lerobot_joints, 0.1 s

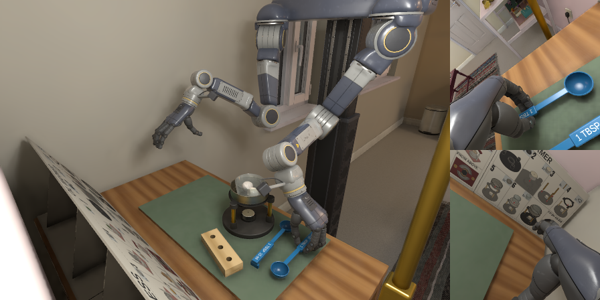R joints -26 21 45 105 -4 -84 -19, 502 -260 1008, 0 0 -100, 100 -5 0, 96, tips 15 -37 106, 21 130 107, 4 130 108, -13 131 104, -31 124 85. L joints -53 32 68 71 -64 -82 89, 468 229 855, 2 -6 -100, 5 -100 6, 13, tips 16 -31 125, 24 -59 126, 7 -60 125, -10 -43 56, -22 -42 51. Torso joints 717. Base. Camera 971 484 1364, -62 -67 -41, -73 68 -2
{"right_j1.pos": -25.9, "right_j2.pos": 21.2, "right_j3.pos": 44.6, "right_j4.pos": 104.9, "right_j5.pos": -3.9, "right_j6.pos": -84.4, "right_j7.pos": -19.5, "right_grip.pos": 100, "right_thumb_x.pos": 15.3, "right_thumb_y.pos": -36.6, "right_thumb_z.pos": 105.8, "right_index_x.pos": 20.9, "right_index_y.pos": 129.9, "right_index_z.pos": 107.1, "right_middle_x.pos": 4.3, "right_middle_y.pos": 130.3, "right_middle_z.pos": 107.9, "right_ring_x.pos": -12.6, "right_ring_y.pos": 131.1, "right_ring_z.pos": 104.2, "right_little_x.pos": -30.5, "right_little_y.pos": 123.7, "right_little_z.pos": 85.1, "left_j1.pos": -53.5, "left_j2.pos": 32.3, "left_j3.pos": 68.2, "left_j4.pos": 70.6, "left_j5.pos": -63.7, "left_j6.pos": -81.8, "left_j7.pos": 89.0, "left_grip.pos": 14, "left_thumb_x.pos": 15.7, "left_thumb_y.pos": -31.2, "left_thumb_z.pos": 124.8, "left_index_x.pos": 24.0, "left_index_y.pos": -59.4, "left_index_z.pos": 125.9, "left_middle_x.pos": 7.1, "left_middle_y.pos": -59.6, "left_middle_z.pos": 125.2, "left_ring_x.pos": -10.4, "left_ring_y.pos": -42.9, "left_ring_z.pos": 55.5, "left_little_x.pos": -22.2, "left_little_y.pos": -41.6, "left_little_z.pos": 50.5, "t1.pos": 717.3, "forward.pos": 0.0, "left.pos": 0.0, "turn_left.pos": 0.0}

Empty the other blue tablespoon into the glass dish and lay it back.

{"right_j1.pos": -25.9, "right_j2.pos": 21.2, "right_j3.pos": 44.6, "right_j4.pos": 104.9, "right_j5.pos": -3.9, "right_j6.pos": -84.4, "right_j7.pos": -19.5, "right_grip.pos": 100, "right_thumb_x.pos": 15.4, "right_thumb_y.pos": -36.8, "right_thumb_z.pos": 105.5, "right_index_x.pos": 21.0, "right_index_y.pos": 129.9, "right_index_z.pos": 107.1, "right_middle_x.pos": 4.3, "right_middle_y.pos": 130.3, "right_middle_z.pos": 107.9, "right_ring_x.pos": -12.6, "right_ring_y.pos": 131.3, "right_ring_z.pos": 104.1, "right_little_x.pos": -30.8, "right_little_y.pos": 124.7, "right_little_z.pos": 83.6, "left_j1.pos": -53.5, "left_j2.pos": 32.3, "left_j3.pos": 68.2, "left_j4.pos": 70.6, "left_j5.pos": -63.7, "left_j6.pos": -81.8, "left_j7.pos": 89.0, "left_grip.pos": 19, "left_thumb_x.pos": 15.7, "left_thumb_y.pos": -28.2, "left_thumb_z.pos": 124.8, "left_index_x.pos": 24.0, "left_index_y.pos": -62.4, "left_index_z.pos": 125.9, "left_middle_x.pos": 7.1, "left_middle_y.pos": -63.6, "left_middle_z.pos": 125.2, "left_ring_x.pos": -10.7, "left_ring_y.pos": -42.4, "left_ring_z.pos": 55.9, "left_little_x.pos": -21.6, "left_little_y.pos": -41.6, "left_little_z.pos": 51.0, "t1.pos": 717.3, "forward.pos": 0.1, "left.pos": 0.0, "turn_left.pos": 0.0}
